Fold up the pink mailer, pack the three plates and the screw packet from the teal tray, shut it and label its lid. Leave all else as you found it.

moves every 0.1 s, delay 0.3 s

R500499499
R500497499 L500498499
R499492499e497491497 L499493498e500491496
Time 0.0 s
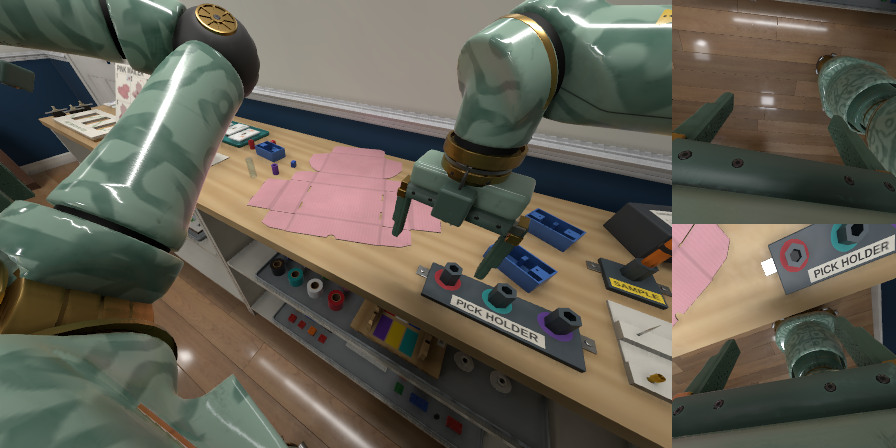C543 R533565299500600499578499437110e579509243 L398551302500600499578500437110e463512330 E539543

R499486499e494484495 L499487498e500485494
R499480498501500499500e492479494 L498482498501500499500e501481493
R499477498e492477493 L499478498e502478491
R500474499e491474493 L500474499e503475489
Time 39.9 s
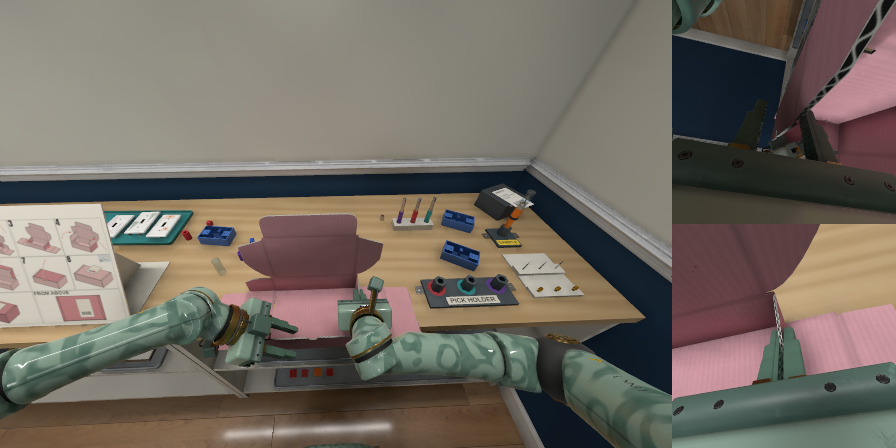C543 R511636324496559581600501504002e586601272 L474634292571571503496499600040e377583251 E498543

L483492493519517503495
L488497492521520503500
L489499492523521503497
L489500491523521503500
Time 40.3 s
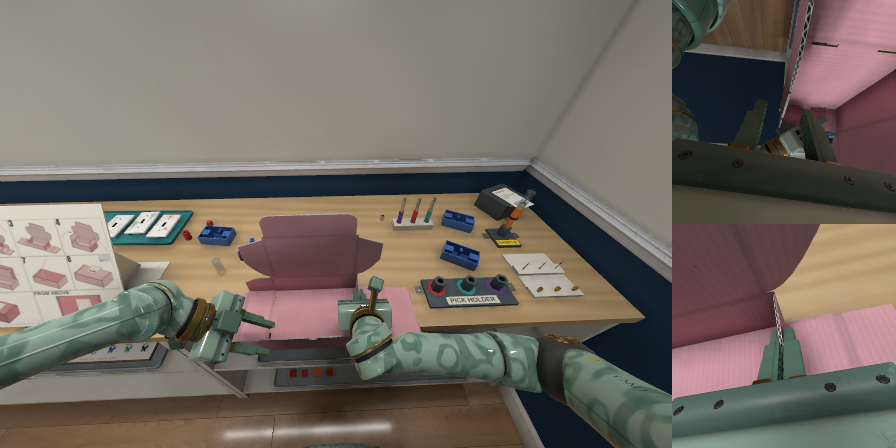C543 R511636324496559581600501504002e586601272 L463625290570572506507486599038e369573245 E498543

L489500491523521503496
L489500491524521503500
L489501492524521504497
L490501492523521504500
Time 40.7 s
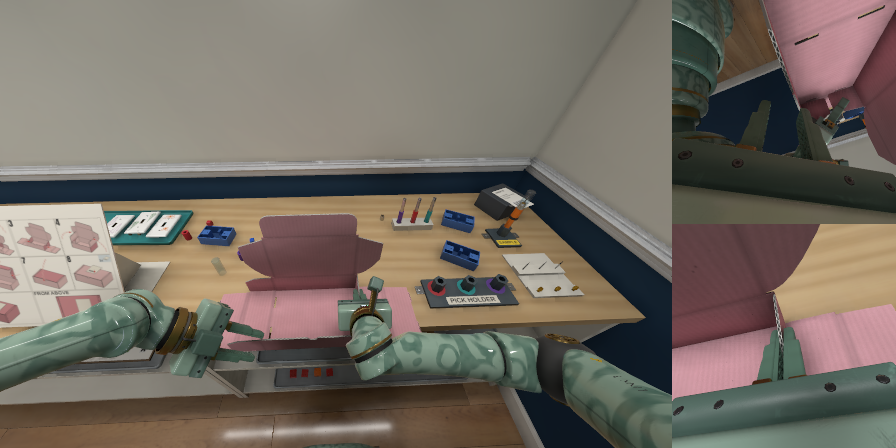C543 R511636324496559581600501504002e586601272 L457624286568572509537455581028e365568239 E498543

L490501492523521503497
L490502494523521503500
L490506496521519503493
L488512497517517503500
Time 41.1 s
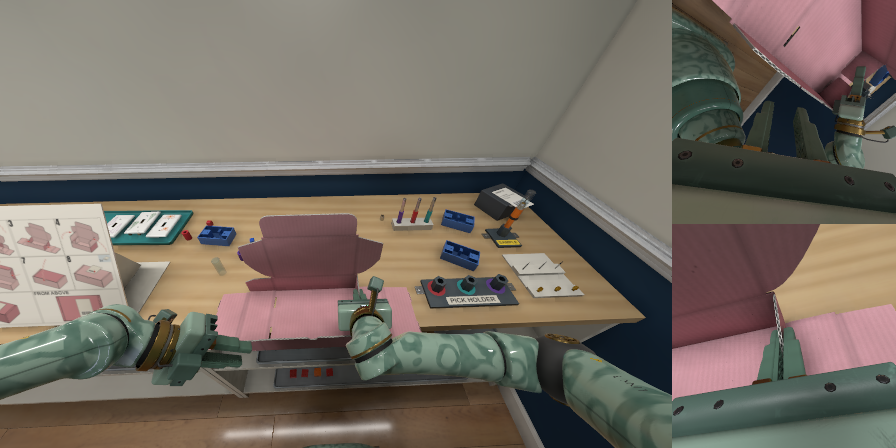C543 R511636324496559581600501504002e586601272 L453625283568572513561435545022e363562234 E498543

L486523503510512502485
L485537511503507500500
L488535521499504500500
L493519530
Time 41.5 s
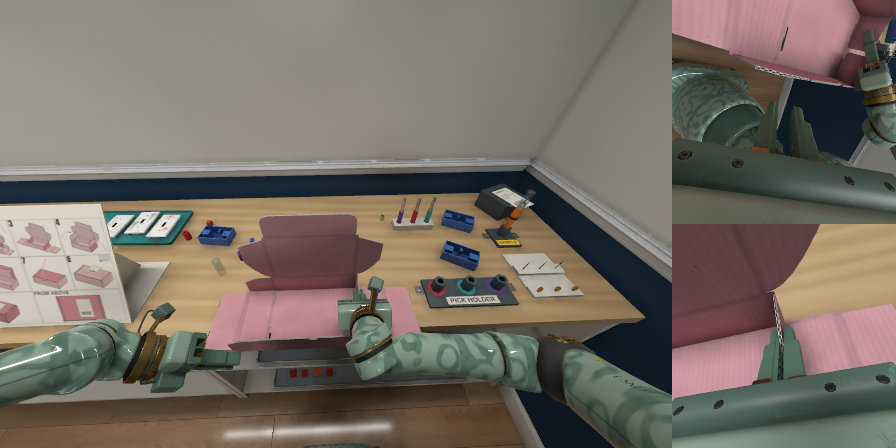C543 R511636324496559581600501504002e586601272 L448629281569571514571430507001e361558230 E498543

L501504534499501503500
L507499534497502508500
L514498531496503511500
L521499526495503512500
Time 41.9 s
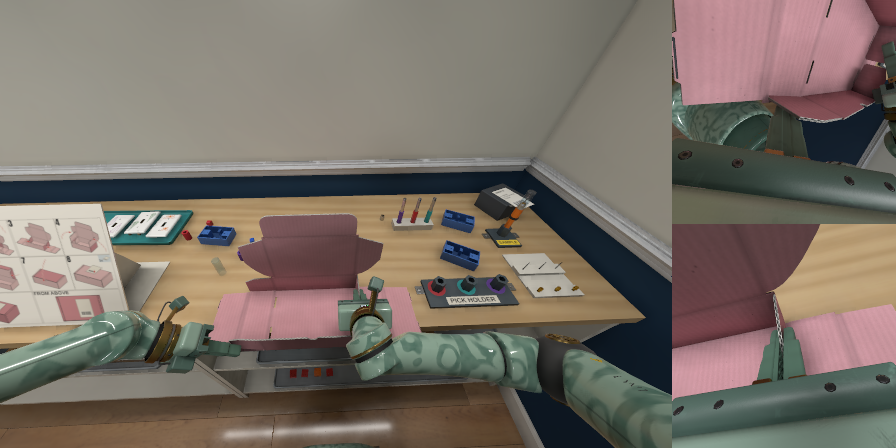C543 R511636324496559581600501504002e586601272 L443640289570571511571429503000e364568234 E498543

L527499519495503512500
L531498511494504511500
L532499502494504511500
L533500493494503510500
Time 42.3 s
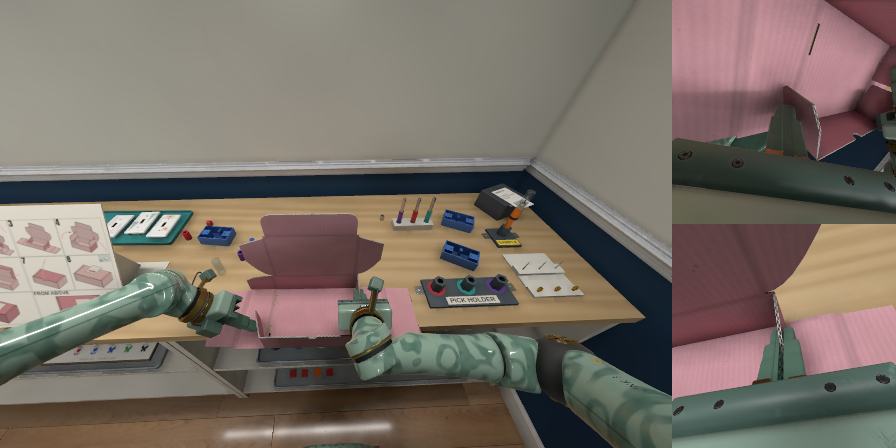C543 R511636324497559581600500503002e585602272 L449640302560580503580440504000e371576248 E498543

L530500483495502507500
L526500475497501504500
L517500478
L507500489
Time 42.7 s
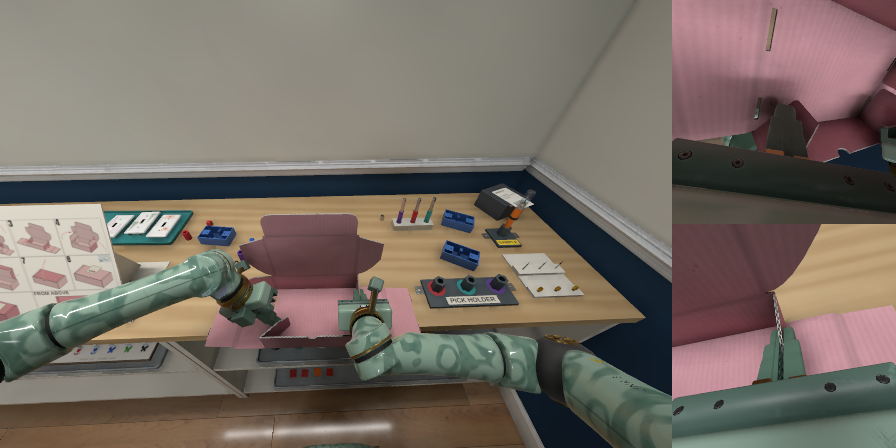C543 R511636324497559581600500503002e585602272 L464640303544589491590456504000e382580264 E498543

L498489503503499497500
L489468518509496493500
L477459527512493492500
L467465529510494493500
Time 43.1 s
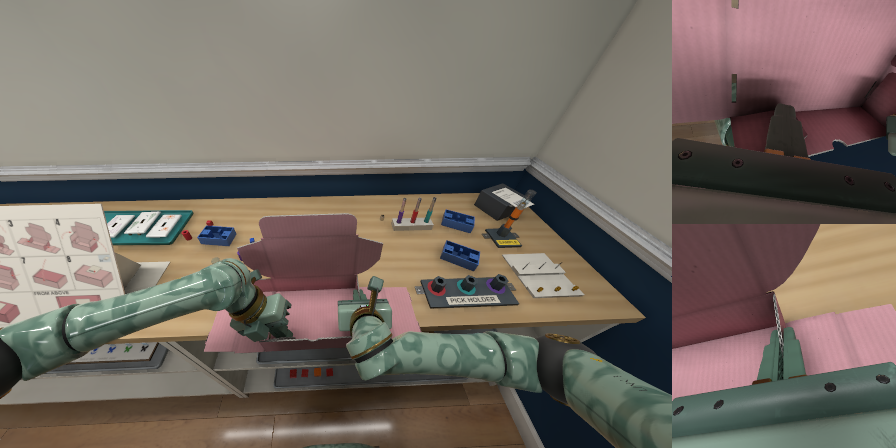C543 R511636323496559581600501505002e586601272 L470639296542590491591458504000e385582266 E498543

L459480531511492492500
L454494535517487488500
L453503537520485486500
L456506540520485487500
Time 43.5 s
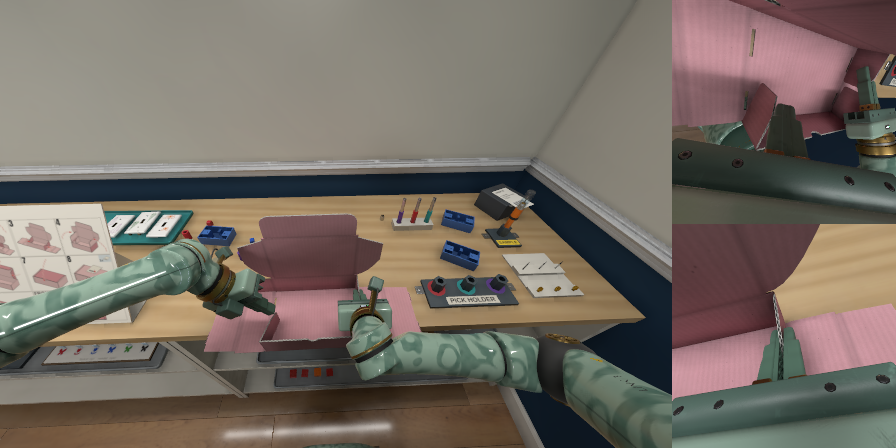C543 R511636323496559581600501504002e586601272 L459624308552585509585447505000e376574259 E498543

L465510546515489491500
L478516552507494496500
L490516543
L498508521
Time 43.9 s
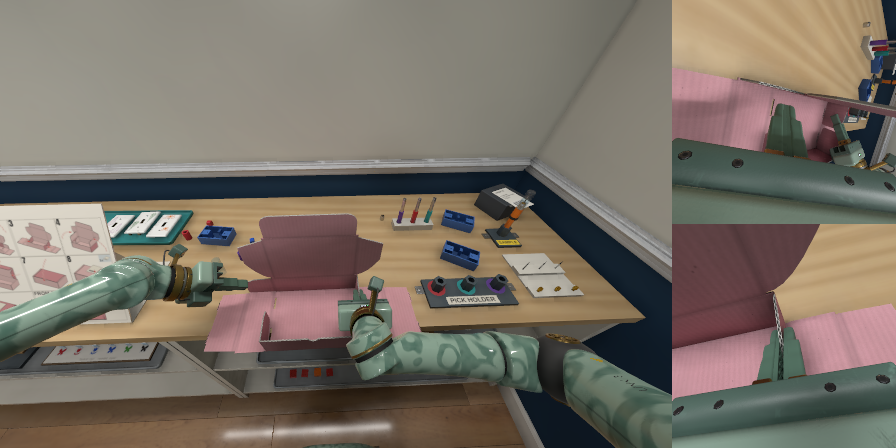C543 R511636324496559581600501504002e586601272 L440625324561567542572431504000e367570244 E498543

L500502505
hold
hold
hold
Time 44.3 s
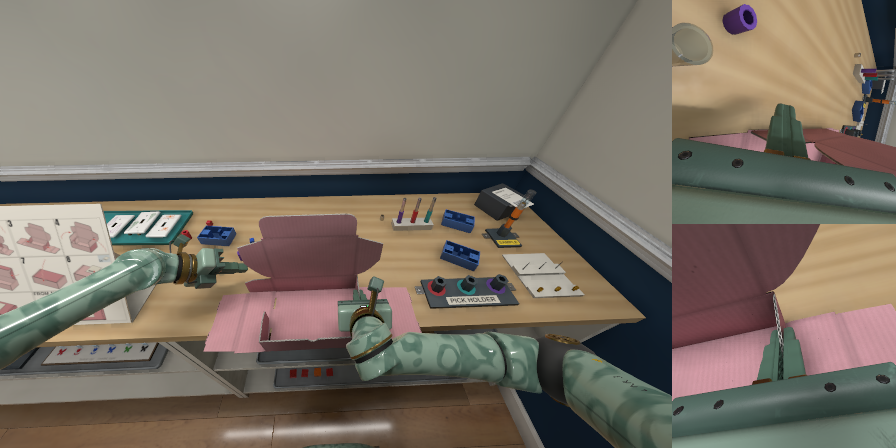C543 R511636323496559581600501504002e586601272 L436630338562564546571429504000e372577249 E498543

L508518499
L515534496e510515503
L515526484
L511510470500500501500
L509502462500500504500
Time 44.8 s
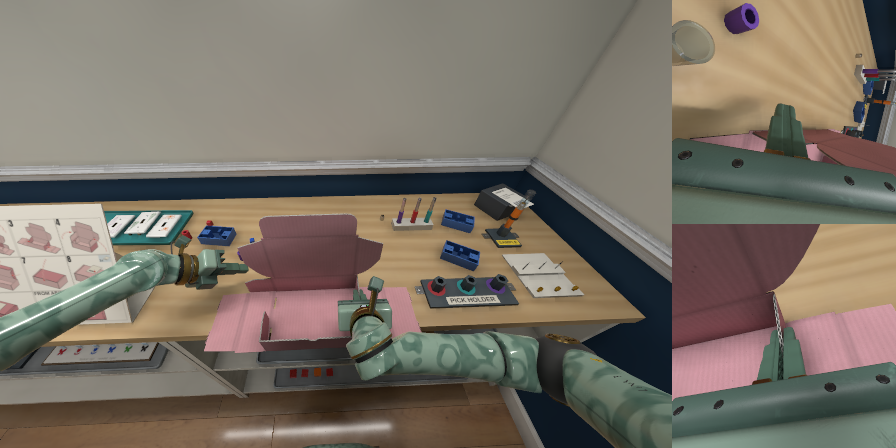C543 R511636323496559581600501504002e586601272 L437633338561564546571430504000e374579250 E498543

L511501463500500507500
L519501469499500510500
L526500477499501512500
L531500486499501512500
